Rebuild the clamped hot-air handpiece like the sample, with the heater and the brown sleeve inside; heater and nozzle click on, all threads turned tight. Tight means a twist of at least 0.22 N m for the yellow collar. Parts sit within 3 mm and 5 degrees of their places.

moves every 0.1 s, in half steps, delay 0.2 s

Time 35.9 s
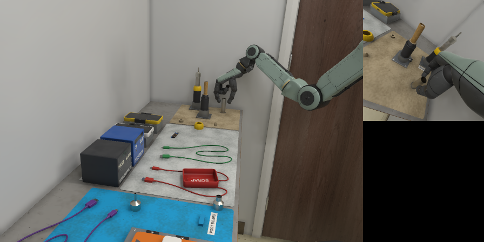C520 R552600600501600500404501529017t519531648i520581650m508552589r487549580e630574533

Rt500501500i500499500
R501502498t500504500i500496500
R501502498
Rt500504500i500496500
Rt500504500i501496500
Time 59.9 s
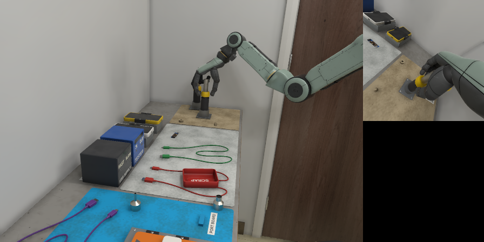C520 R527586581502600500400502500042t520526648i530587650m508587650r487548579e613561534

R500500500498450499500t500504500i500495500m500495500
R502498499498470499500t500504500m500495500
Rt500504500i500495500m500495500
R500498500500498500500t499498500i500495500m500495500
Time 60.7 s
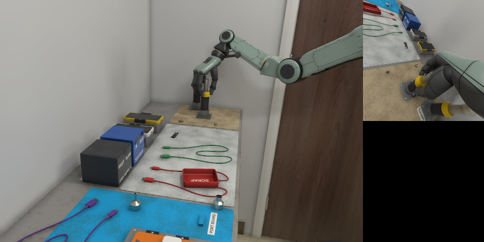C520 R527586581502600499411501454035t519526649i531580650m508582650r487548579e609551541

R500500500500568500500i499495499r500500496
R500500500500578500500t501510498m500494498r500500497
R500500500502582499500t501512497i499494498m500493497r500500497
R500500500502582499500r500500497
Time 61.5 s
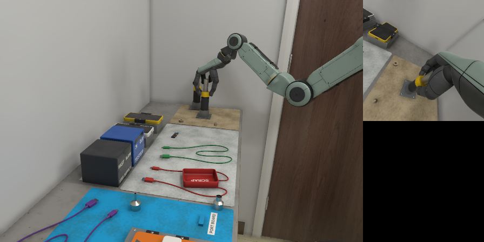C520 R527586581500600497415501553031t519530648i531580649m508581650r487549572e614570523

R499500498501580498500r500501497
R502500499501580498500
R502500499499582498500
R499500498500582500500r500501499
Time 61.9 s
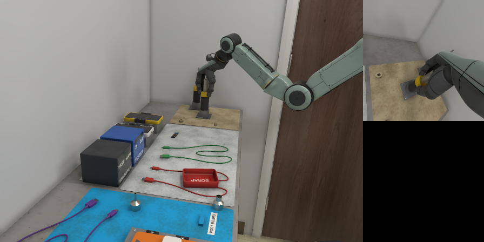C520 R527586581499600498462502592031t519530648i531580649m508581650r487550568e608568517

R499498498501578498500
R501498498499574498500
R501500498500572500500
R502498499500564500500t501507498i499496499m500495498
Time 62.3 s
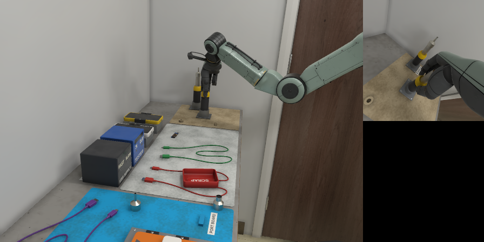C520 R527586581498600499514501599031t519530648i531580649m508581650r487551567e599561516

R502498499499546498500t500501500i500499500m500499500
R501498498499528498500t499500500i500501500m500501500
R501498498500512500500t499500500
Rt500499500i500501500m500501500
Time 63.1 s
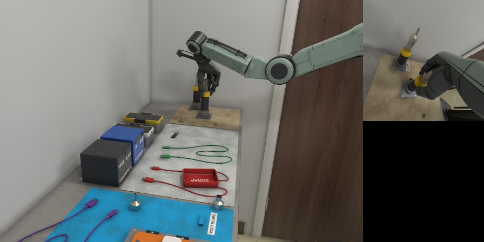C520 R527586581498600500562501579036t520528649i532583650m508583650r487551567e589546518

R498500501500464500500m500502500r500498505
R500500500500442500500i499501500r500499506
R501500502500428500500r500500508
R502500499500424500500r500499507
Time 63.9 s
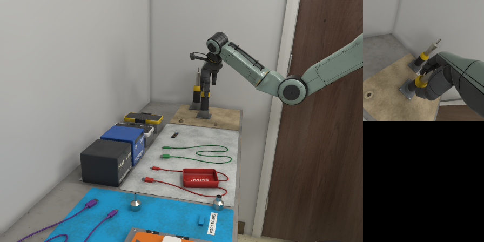C520 R527586581499600499489501599043t519525649i531587650m508587650r487549578e602564516

R500502500498418501500
R499502502498418501500
R501502502498420501500
R500498500498420501500
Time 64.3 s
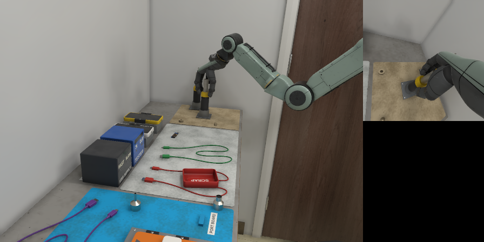C520 R527586581501600499428501569043t520525649i531587650m508587650r487548579e613570521

R500500500498418501500
R500500500496418501500
R498500501496420501500
R498500501498422501500
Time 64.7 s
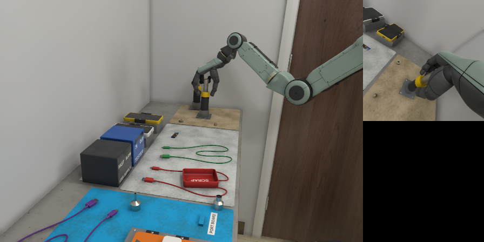C520 R527586581502600499403502522043t520525649i531587650m508587650r487548579e615567528

R500500500498424501500t500501500m500499500
R500498500498440501500t500504500i500496500m500495500
R501498502498460501500t500505500
R502498499498480499500i500496500m500495500
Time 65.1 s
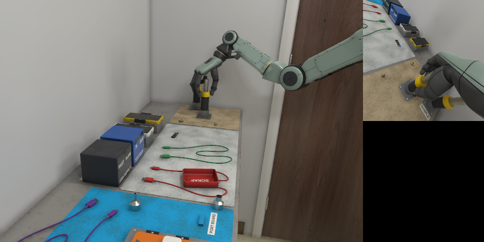C520 R527586581502600500406501465042t520526649i531587650m508587650r487548579e611556538

Rt500499500i500496500m500495500
R499500498500500500500i500496500m500499500
Ri500496500
R500500500500518500500i500496500
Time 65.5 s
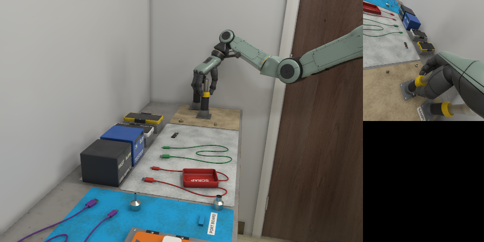C520 R527586581502600499412501453035t520528649i531582650m508582650r487548579e609550542

R500500500500542500500t500503500i500499500m500497499
R500500500500562500500t500508498i500498499m500495498r500500498
R501500502500574500500t501513498i499496499m499493498r500500496
R500500500500580500500t501514497i499494498m499493498
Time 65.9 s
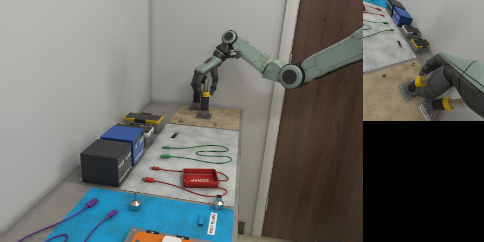C520 R527586581502600499404501473034t519527649i531580650m508581650r487548579e611555539

R500500500502582499500t501514497i499493498m499493498r500500496
R500500500502580499500m500492498r500500497
R500500500500580500500r500500497
R502500499499582498500r500501497
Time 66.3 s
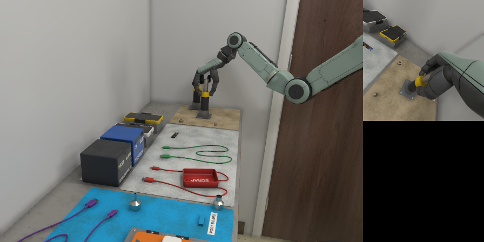C520 R527586581500600498408501540031t519529648i531579650m508580650r487548574e615568526

R502500499499580498500
R500500500501580498500r500501497
R499500498501582498500
R501500498499582498500r500501497
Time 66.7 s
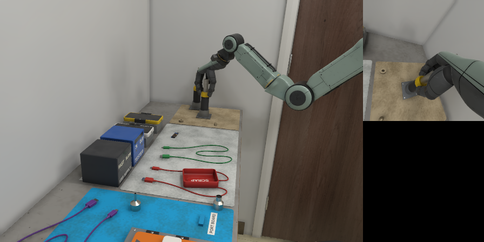C520 R527586582499600498448501585031t520529648i531579649m508580650r487549571e611569519

R501500498499580498500
R501500498499580498500
R499500498499576498500r500502499
R499500498499572498500
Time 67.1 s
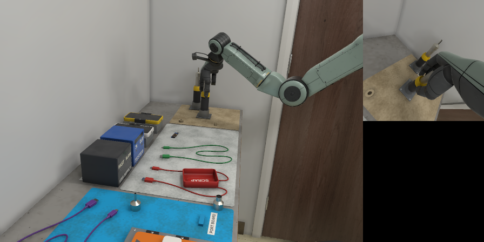C520 R527586582498600498499502600031t520529648i531579650m508580650r487550568e604565516

R501500498499568498500t501512498i499494499m500493498
R501500498499556498500t500505499i499497499m500497499r500499500
R499500498499538498500t500499500i500501500m500501500
R499500498500520500500
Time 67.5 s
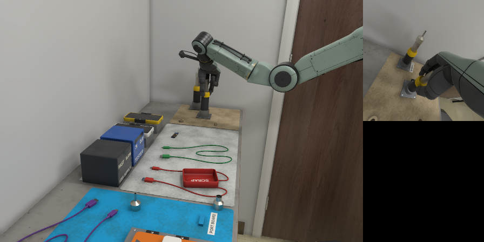C520 R527586582498600500550501586031t520529648i531580650m508580650r487552567e593552517

R501500498498508501500t500499500i500501500
Ri500501500m500501500
Rt500498500i500501500m500502500
Rt500496500i500504500m500504500
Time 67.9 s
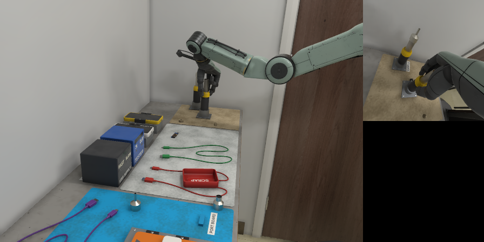C520 R527586581498600500562501578035t519528648i531582650m508582650r487551567e589545519

R499498498500496500500t500497500
R500498500500476500500t500499500m500502500
R498500501500454500500i500502500m500502500r500498505
R501502502500438500500r500499506
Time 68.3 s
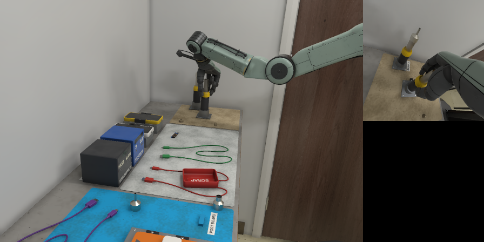C520 R527586581498600500559502581042t519525648i531585650m508586650r487551567e589546519

R502500499500428500500i499501500r500499506
R502500499501424502500r500499507
R500500500501422502500r500499506
R501502502500422500500
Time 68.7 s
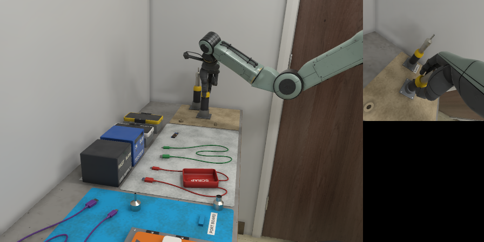C520 R527586581498600498507502600043t519525648i531587650m508587650r487549575e601562516

R500500500500420500500r500500502
R500500500500418500500r500500501
R501500502499418502500
R501500502499420502500
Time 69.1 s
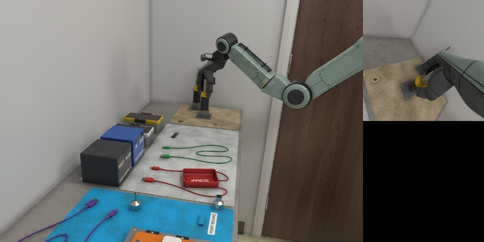C520 R527586581500600499448501586043t519525648i530587650m508587650r487548579e610569518

R500502500498420501500
R500500500498420501500
R501500502498418501500
R501500502498418501500
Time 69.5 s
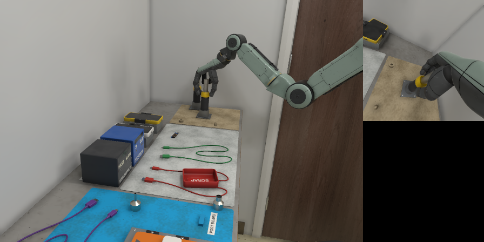C520 R527586581501600499408501540043t519525648i530587650m508587650r487548579e615569526

R498500501498420501500
R500500500498422499500
R500500500498428499500t500501500i500498500m500497499
R500498500496446501500t500504500i500496500m500494499
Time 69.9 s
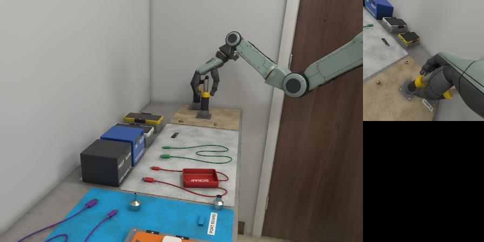C520 R527586581502600500402502480043t519525648i530587650m508587650r487548579e612559536

R500498500498466501500i500496500
R502498499500484500500t500504500i500496500m500495500
Rt500499500i500496500m500496500
Ri500496500m500501500
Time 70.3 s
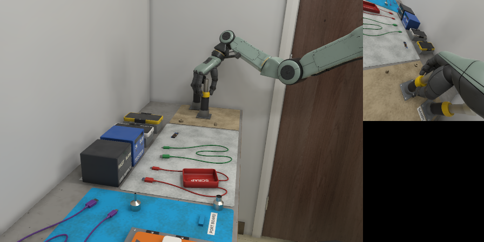C520 R527586581502600500412501453036t520528649i530583650m508582649r487548579e609551541

R500500500499506498500i500495500m500501500
R500500500499526498500t500503500i500499500m500498500
R500500500500548500500t500508499i500498499m500495499r500500498
R500500500500566500500t501512498i499496498m500494498r500500496
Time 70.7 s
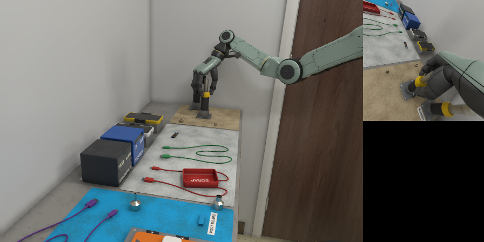C520 R527586581502600499410502456035t520526649i531580650m508582650r487548579e609551542

R500502500500576500500t501512498i499495499m500494498
R500500500500580500500t501513497i499494498m500493497r500500496
R500500500500582500500m500494498r500500497
R500500500502582499500r500500497
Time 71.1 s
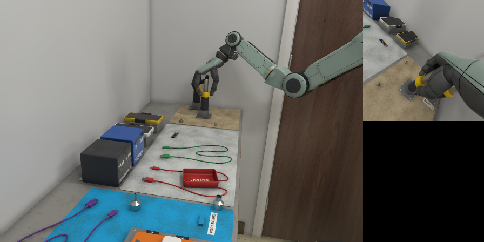C520 R527586581501600498401502514032t519529648i531580650m508580650r487548575e614565531

R499500498502580499500i499494499r500501497
R499500498502580499500
R501500498502580499500t502512498m499493498r500501497
R501500498499580498500
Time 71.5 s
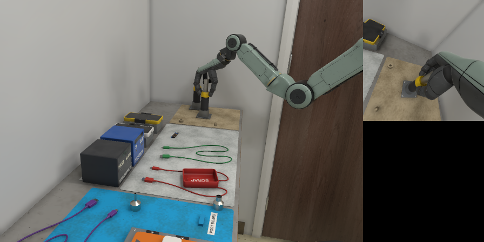C520 R527586581499600498427501569032t519529648i531580650m508581650r487549571e613570521

R499500498499582498500r500501497
R499500498501582498500
R499500498501580498500
R499500498499580498500r500502499
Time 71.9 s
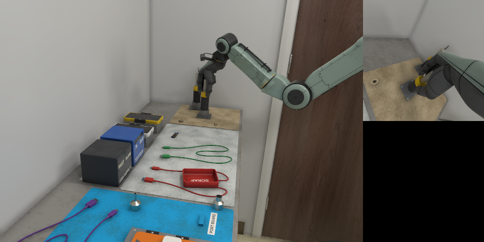C520 R527586581498600498481501598031t520530648i531580650m508581650r487550568e606567516

R501500498499576498500
R499500498499570498500
R499500498499564496500t501509498i499495499m500495498
R501500498499550498500t500503500i500498500m500498500r500499500
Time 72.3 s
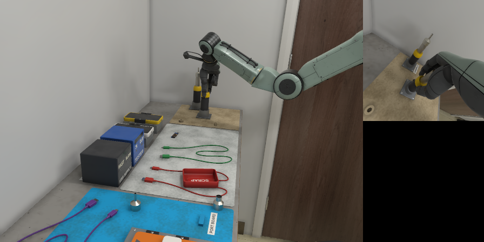C520 R527586582497600500531501595031t520530648i531580650m508581650r487552567e598559516

R501500498499534498500t500499500i500501500m500501500
R501500498499518498500
Rt500499500i500501500m500501500
Rt500499500i500501500m500501500
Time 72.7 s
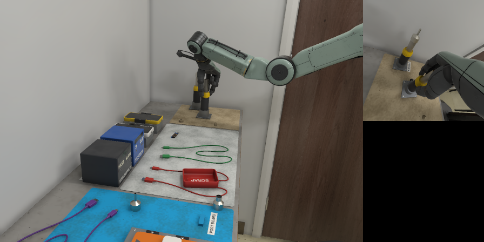C520 R527586582498600500561501580034t520529649i531581650m508582650r487551567e590547518

Rt500497500i500503500m500503500
Rt500496500i499504500m500504500
R500500500500492500500t500497500i499504500
R498498501500470500500t500499500m500502500r500499503
R500500500498448501500r500499506
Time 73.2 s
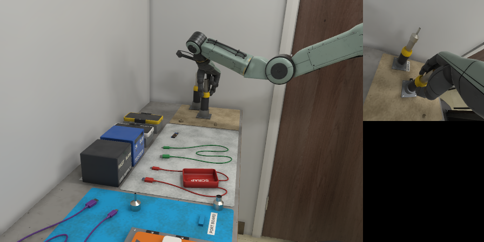C520 R527586581498600500561501579040t520526649i531585650m508585650r487551567e589546518

R500500500500432500500r500498509
R500500500501424502500r500498508
R500500500501422502500r500499506
R502500501500422500500
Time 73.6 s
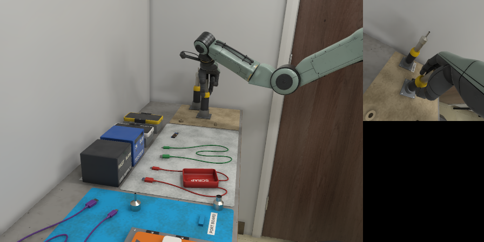C520 R527586581499600499523501597043t520525649i530587650m508587650r487549575e599560516

R501500502500420500500r500500502
R500502500498418501500
R500502500498420501500
R500500500499420502500
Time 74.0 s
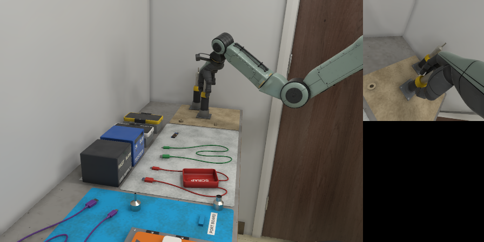C520 R527586581500600499471501596043t520525649i530587650m508587650r487549579e607567516

R500500500499418502500
R501500502498418501500
R499500502498420501500
R498500501498420501500
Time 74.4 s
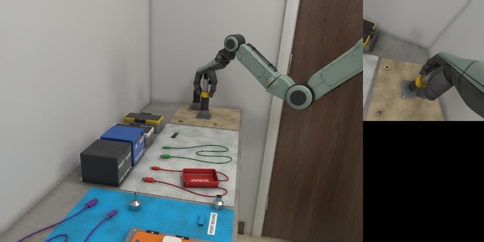C520 R527586581501600499416501554043t520525649i530587650m508587650r487548580e614569525

R500500500498420501500
R500500500496420501500
R500500500496422499500
R500498500498434499500t500504500i500495500m501496500
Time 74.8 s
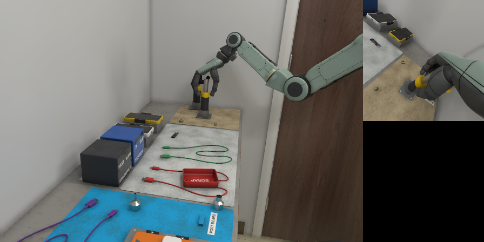C520 R527586581502600500400502497043t520525649i530587650m508587650r487548580e613561535

R502498499498454501500t500505500i500494500m501494500
R502498499498474501500t500505500i500494500m500494500
Rt500499500i500494500m500494500
Ri500494500m500499500
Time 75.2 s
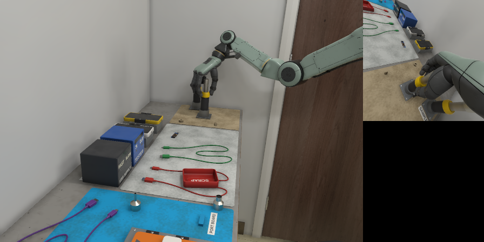C520 R527586581502600500410502457037t520527649i530583650m508584650r487548580e610552541

Rt500502499i500498499m500498499
R500500500500512500500t500509499i500498499m500497499r500500499
R502500499500534500500t500513498i499495498m500494498r500500496
R500500500500556500500t500511498
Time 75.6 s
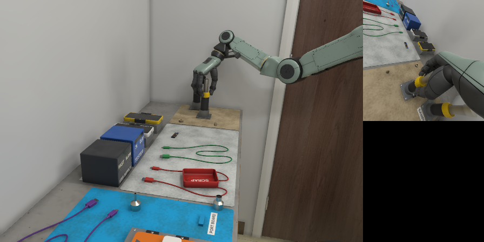C520 R527586581502600499412501453035t520526649i531579651m508581650r487548580e609550542

R500500500500572500500t501510498r500500496
R500500500500580500500t502512497i499493498m499493497r500500497
R500500500500580500500t502513497i499492498m499492497r500500497
R500500500502580499500r500500497
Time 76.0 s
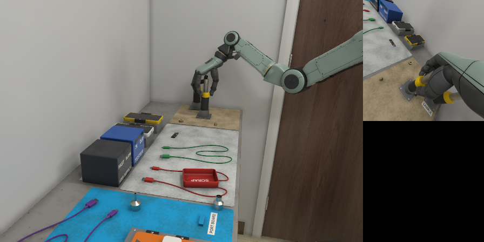C520 R527586581502600498401501490032t519529649i531579650m509581650r487548576e613561535

R500500500502582499500r500501497
R501500498502582499500i499493498r500501497
R501500498499580498500
R501500498499580498500r500501497
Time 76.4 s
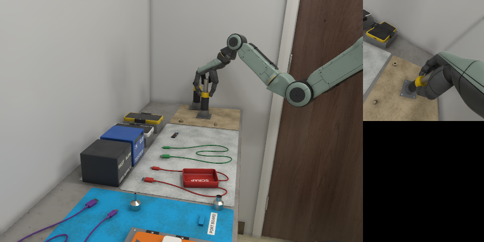C520 R527586581500600498413501549031t519529648i531579650m508580650r487549572e615569525

R501500498501582498500
R501500498501582498500
R499500498501580498500r500502499
R499500498499580498500
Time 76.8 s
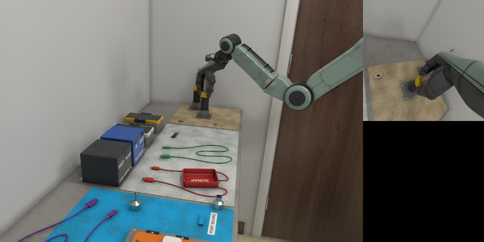C520 R527586582498600498458501591031t519530648i531579650m508580650r487550568e610569518

R501498498499578498500
R501498496499574498500
R499500496499570498500
R499498496499560496500t501507499i499496499m500496499
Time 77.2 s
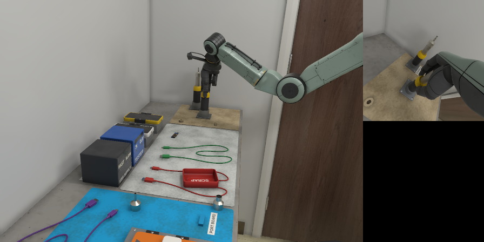C520 R527586582497600499517502599031t519529648i531579650m508580650r487552567e599561516

R501498496499544496500t500501500i500499500m500499500
R501498496499526498500t500499500i500501500m500501500
hold
R501500498498502501500t500499500i500501500m500501500
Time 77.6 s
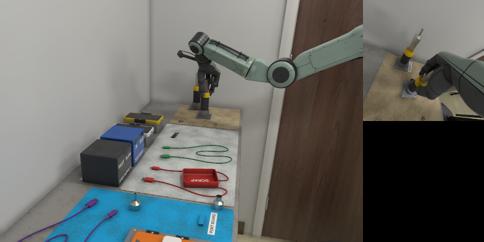C520 R527586582498600501559501580033t519529648i531580650m508581650r487552567e589546518

Rt500499500
Rt500496500i500503500m500504500
Ri499504499m500504499
R499500498499484498500t500498500m500503499
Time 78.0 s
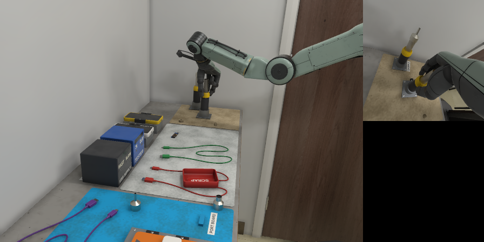C520 R527586581497600500561501579035t519528648i531582650m508583650r487552567e589546518

R500500500499460498500i500503500m500502500r500499502
R500500500500442500500m500501500r500497507
R501500502501432502500r500497508
R500500500500426500500r500498508
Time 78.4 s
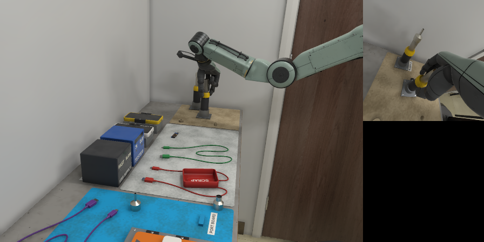C520 R527586581498600499544501590043t519525648i531586650m508587650r487551568e594554516

R502500499500422500500r500499506
R502500501501422502500
R501500502501420502500
R500500500500420500500r500500501
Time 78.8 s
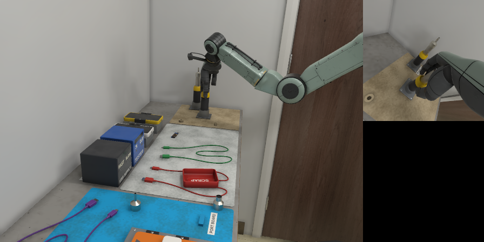C520 R527586581499600498496501600043t519525648i531587650m508587650r487549577e603564516

R500502500498420501500
R500502500498418501500
R501500502498420501500
R501498502498420501500
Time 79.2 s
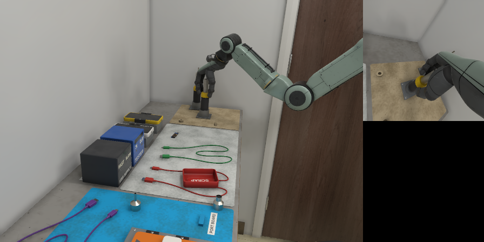C520 R527586581500600499440501580043t519525648i531587650m508587650r487548579e612570519

R500500500498418501500
R500502500496418501500
R500500500496420501500
R500500500498422501500
